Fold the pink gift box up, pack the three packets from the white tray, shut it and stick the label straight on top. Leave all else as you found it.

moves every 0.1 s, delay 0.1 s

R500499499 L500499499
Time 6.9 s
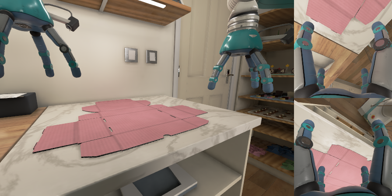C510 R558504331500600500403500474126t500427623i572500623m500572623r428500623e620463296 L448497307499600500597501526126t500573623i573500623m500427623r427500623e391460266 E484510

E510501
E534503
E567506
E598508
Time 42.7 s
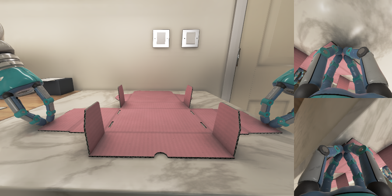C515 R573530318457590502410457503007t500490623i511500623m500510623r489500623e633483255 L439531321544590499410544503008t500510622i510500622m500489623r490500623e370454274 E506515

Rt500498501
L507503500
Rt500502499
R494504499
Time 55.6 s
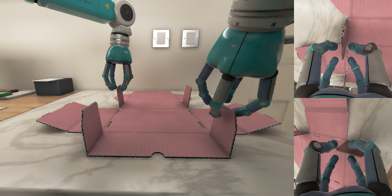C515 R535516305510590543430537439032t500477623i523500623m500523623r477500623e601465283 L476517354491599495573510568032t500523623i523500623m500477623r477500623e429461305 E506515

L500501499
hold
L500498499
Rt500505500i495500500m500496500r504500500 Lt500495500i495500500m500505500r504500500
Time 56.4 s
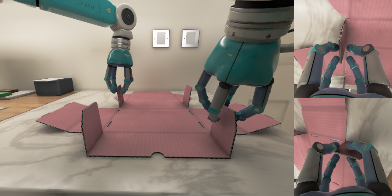C515 R534518305510590542430536439022t500483623i518500623m500519623r482500623e601467283 L477518354491599495573510568021t500517623i518500623m500482623r482500623e431462305 E506515

Rt500506500i494500500m500495500r506500500 Lt500494500i494500500m500506500r505500500
Rt500506500i494500500m500495500r506500500 Lt500494500i494500500m500506500r506500500
Rt500506500i494500500m500495500r506500500 Lt500494500i494500500m500506500r506500500
Rt500506499i494500499m500495500r506500499 Lt500494499i494500499m500507499r506500499
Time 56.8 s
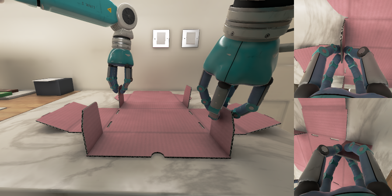C515 R534518305510590542430536439011t500489624i512500624m500514623r488500624e601467283 L478518354491599495573510568009t500510624i512500624m500488624r487500624e431462305 E506515

Rt500501499i493500499m500494500r501500499 Lt500500499i498500499m500502499r506500499
Rt500504498i496500498m500497498r505500497 Lt500500499
Rt500508496i492500495m500492495r510500495 Lt500494497i492500496m500508496r505500497
Rt500511494i487500492m500488492r515500492 Lt500490495i487500493m500514493r509500494
Rt500511494i486500491m500487492r515500492 Lt500488494i484500491m500517491r513500492
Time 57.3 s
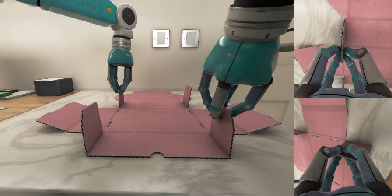C515 R534518305510590542430536439004t500492624i507500623m500510623r491500623e601467283 L478518354491599495573510568003t500508623i509500623m500491624r492500623e431462305 E506515

Rm500488493
Ri487500492
Li486500492
hold
hold
hold
L499498499
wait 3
R500500499 L500500499
R499502499 L500502499
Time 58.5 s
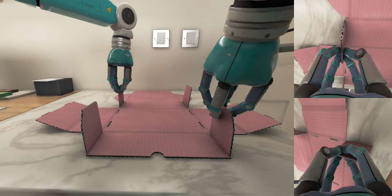C515 R534518305510590543430536439004t500493624i507500623m500510622r491500623e601467283 L477518354491599495573510568003t500507623i509500623m500491624r492500623e430462305 E506515

R499503498499500500500 L501503499
R500505499498500500500 L501505499
R500504504492501500500
R501503509484501500500
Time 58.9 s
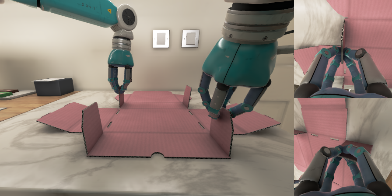C515 R534519305509590542430536439003t500493624i507500623m500509622r491500623e601467284 L478519354491600495573509568002t500507623i509500623m500492624r492500623e431462306 E506515

R501503513481501500500i487499493m500490495r513499493 L499505499
R501504513481502500500i487499493r513499493
R501505513481502501500i487499492r513499493
R502506514481502501500i487499492r513499493 L500506499
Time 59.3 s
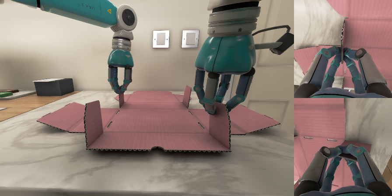C515 R534518308510598519428520433003t500493623i507500623m500509622r492500623e599468285 L478519354492600496573509568002t500507623i509500623m500492624r492500622e431462306 E506515

R502507514481502500500i487499492r513499493
R501508513481502500500i487498492r513498493
R501509512481502500500i487498492r513498493
R502511512482502500500i487498492r513498493e481506507 L500505499500500500500
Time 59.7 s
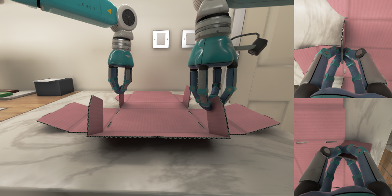C515 R534518313508599491427500432002t500493623i508500623m500509622r492500623e594470287 L478519354492600496573509568002t500507623i509500623m500492624r492500622e431462306 E506515

R502512513487502500500i487498493r513498493e484501505 L499505497505500500500e490493499
R502514513492501499500i486500493m500489494r514500493e487503504 L499504493510501500500e481488498
R502515511 L499504488514501500500
R501516510 L499504485516501500500
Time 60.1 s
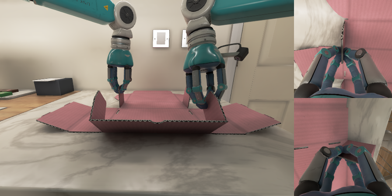C515 R534520319507595471426486435002t500493623i508500623m500508622r491500623e586471289 L478518353492599507573501568002t500507623i509500623m500492624r492500622e423457304 E506515

R501516508 L499505483517502500500
R501516506 L500506483516502500500
R501516505 L499507481514502500500i486501493m501514492r512501494
R501516504 L499509479511501500500i486501493m501514492r512501494
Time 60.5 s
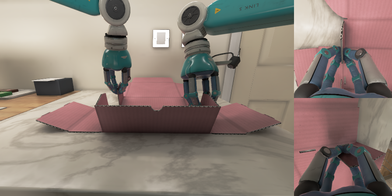C515 R534524322507595470425485435002t500493623i508500623m500508622r492500623e584472290 L478518349493595531574484565002t500507623i509500623m500492623r492500622e417453302 E506515

R500515503 L499513476505501500500i486501492m501514492r512501493
R500514502 L499517475i486501493m501514492r512501493
R500510500i486500492m500490495r515500491 L498520478499500501500i486501493m501514492r512501493
R501507500 L499522481i486501493m501514492r512501493
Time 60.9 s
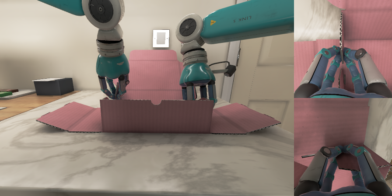C515 R534529325507595470426485435002t500493624i508500623m500508621r492500623e582475290 L477522340494591542575476562002t500507623i508500623m500492623r492500623e413452301 E506515

L499523484499500500500i486501493m501514492r512501493
L499522488501501500500i486501493m501514492r512501493
R501506500 L499515491507501501500i486502492m501514491r512501492
R501505500 L500508493513501501500i486502492m501514491r512502492
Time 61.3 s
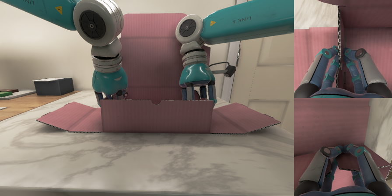C515 R534529325507595470426485435002t500493624i508500623m500508621r492500623e582475290 L477530335494589546575474560002t500507623i508500624m500492624r492500623e413455302 E506515

R501503499 L500506494516502500500i486502492m501514492r512502493e506502502
R500501499 L500506495515502500500i486502492m501514492r513502493
R500500499 L500505495509501500500i486502492m501514493r512502493
Li486502492m501514493r513502493
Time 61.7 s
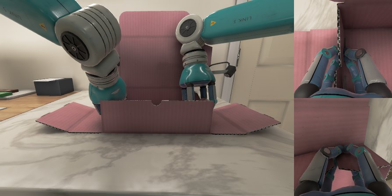C515 R534529324507595470426485435002t500493624i508500623m500508622r492500623e582475290 L477530335496576565576460551002t500507623i509500624m500492623r492500623e415456303 E506515

L499506496i485500491m500515491
hold
Rt500508496i489500494m500493497r511500494
R500499500t500503499i496500498m500498499r504500498
R500498500t500499500i501500500m500501500r499500500
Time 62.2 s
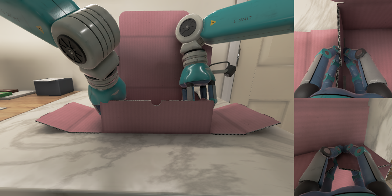C515 R534529324507595470425486435002t500492624i508500623m500508622r491500624e582475290 L477530335496576565576460552001t500507623i509500624m500493623r492500623e415455303 E506515

R500498499t500498500i502500500m500502500r498500500
Rt500497500i503500500m500503500r497500500
Rt500496500i504500500m500504500r496500500
R500494500501500500500t500489499i511500499m500513500r489500499
R500475501508500501500t500491499m500511501r491500499
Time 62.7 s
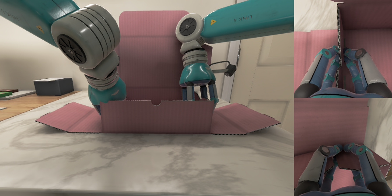C515 R534529324508595471425486435011t500488624i512500623m500512622r487500624e582474290 L477530334496576565576460552001t500507623i509500624m500492623r492500623e415455303 E506515

R501454501515499503500i506500500m500506501r494500500
R508445502519499508500t500499500m500501501r498500500
R514449503519500512500
R511469502512500508500
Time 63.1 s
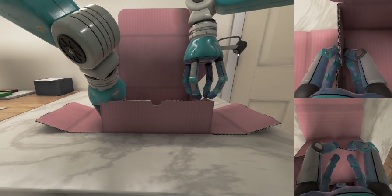C515 R537510326500600493427495432027t500480623i520500623m500520623r480500623e596462285 L477530334496576565576460552001t500507623i509500624m500492623r492500623e415456303 E506515

R503489500
hold
hold
hold
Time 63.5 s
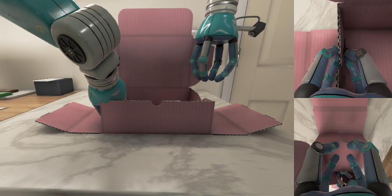C515 R538505326495600500427497432026t500481623i520500623m500520623r480500623e598461284 L477530334496576565576460552001t500507623i509500624m500492623r492500623e415455303 E506515

hold
hold
R500500500
hold
hold
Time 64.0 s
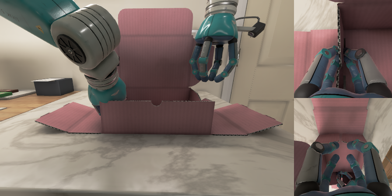C515 R538505327495600500427497432026t500481623i520500623m500520623r480500623e598461284 L477530334496576565576460552001t500507623i509500624m500492623r492500623e415456303 E506515

hold
R515498501497514507500t500506500i496500500m500495500r504500500
R531498503494527513500
R539498503493532514500t500506500i495500500m500495500r505500500
R537498502493532514500t500504500i495500500m500495500r505500500
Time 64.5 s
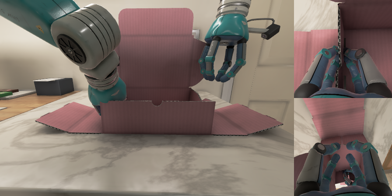C515 R547505327482598498413483454017t500486623i517500623m500516623r483500623e609464278 L477530334496576565576461552001t500507623i509500624m500492623r492500623e415455303 E506515

R535499501493531514500t500503500i495500500m500495500r505500500
R536501500493529515500t500502499i498500499m500497499r502500499
R536507499494520518500t500507497i492500496m500491496r508500496
R536517499497510520500t500501500i498500500m500499500r502500500
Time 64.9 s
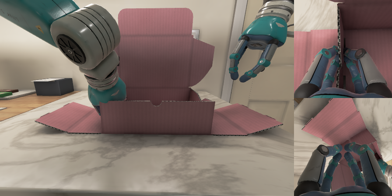C515 R562505328459591501409459498008t500490623i512500623m500512623r488500623e625470266 L477530334496576565576460552001t500507623i509500624m500492623r492500623e415456303 E506515

R536531499499504521500t500499501
R533539499500501520500t500497501
R521527499501500513500
hold
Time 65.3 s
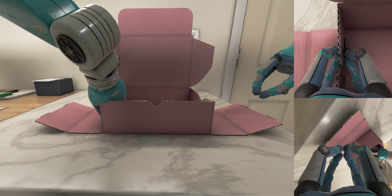C515 R576519327434575502425434504007t500490623i511500623m500511623r489500623e632482256 L477530334496576565576460552001t500507623i509500624m500492623r492500623e415456303 E506515

hold
R499499500
hold
hold
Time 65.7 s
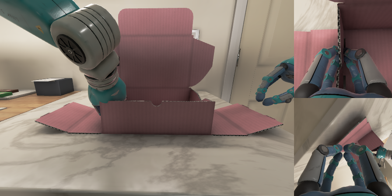C515 R577520327433574503426433503008t500489623i511500623m500511623r489500623e632482256 L477530334496576565576460552001t500507623i509500624m500492623r492500623e415456303 E506515

R497506498500500504500
R494513498500500508500
R494515498500500509500
R493513498500500508500
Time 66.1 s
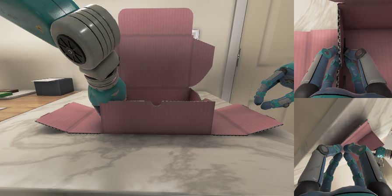C515 R576523327429570503430429503008t500489623i511500623m500511623r489500623e633485256 L477530334496576565576460552001t500507623i509500624m500492623r492500623e415456303 E506515

R492508499500500506500
R491502500500500504500
R490499500501500502500
R487497500500500503500
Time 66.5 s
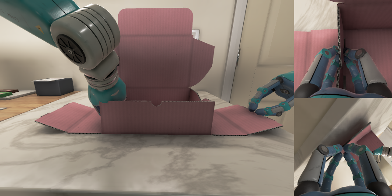C515 R572526327422563503437422503008t500489623i511500623m500511623r489500623e632490255 L477530334496576565576461552001t500507623i509500624m500492623r492500623e415456303 E506515

R486489500500499509500
R485479500500499515500
R484475500500500516500
R483474500500500514500
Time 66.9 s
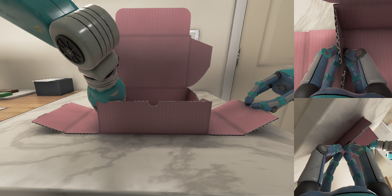C515 R568520327414551503449414502009t500488623i511500623m500511623r489500623e632492255 L477530334496576565576460552001t500507623i509500624m500493623r492500623e415456303 E506515

R483474500500500510500t500502500
R482475500500500507500
R479476500
R477478501500500502500
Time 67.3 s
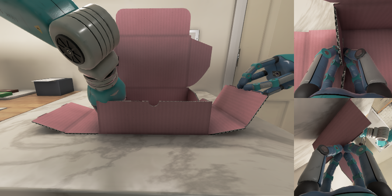C515 R560509327408539503461408502008t500490623i511500623m500511623r489500623e631492257 L477530334496576565576460552001t500507623i509500624m500493623r492500623e415456303 E506515

R475481501
R474484501500500499500
R473486501500500497500
R471489500500500497500
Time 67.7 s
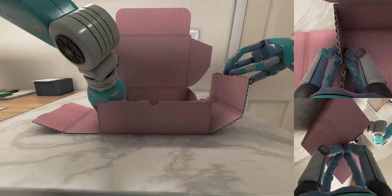C515 R549501327408539503461408502007t500490623i511500623m500511623r489500623e628488261 L477530334496576565576460552001t500507623i509500624m500493623r492500623e415456303 E506515

R470492500500500497500t500499500
R470495501500500496500
R470499501500500496500t500499501
R472502500500500496500 Lt500491495i485501492r513501492
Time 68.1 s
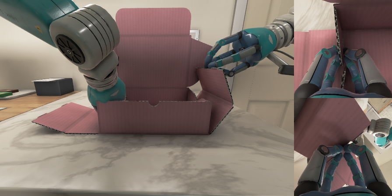C515 R536498328410544503456410502007t500490623i511500623m500511623r489500623e623485268 L477530334496576565576460552001t500507623i509500624m500493623r492500623e415456303 E506515

R483502500t500498501
R494500500500500499500t500497501
hold
Rt500497501
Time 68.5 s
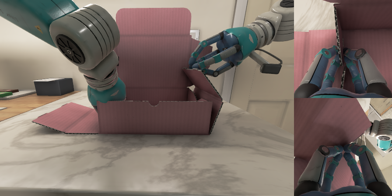C515 R530499328412547503453412502007t500491623i511500623m500511623r489500623e621484270 L477530334496576565576460552001t500507623i509500624m500493623r492500623e415456303 E506515

R501500500501500500500t500492501i504500500m500504500r496500500
R503502500506497500500t500484501i511500500m500511500r489500500
R504505500511494500500t500483501
R504507500514493500500t500485500
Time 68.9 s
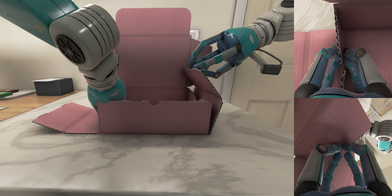C515 R531500328412547503453412495021t500482623i516500623m500516623r484500623e621485269 L477530334496576565576460552001t500507623i509500624m500493623r492500623e415456303 E506515

R504507500514492500500
R504507499514492500500t500493501
R503508499515493500500
R502508500515493501500t500497502
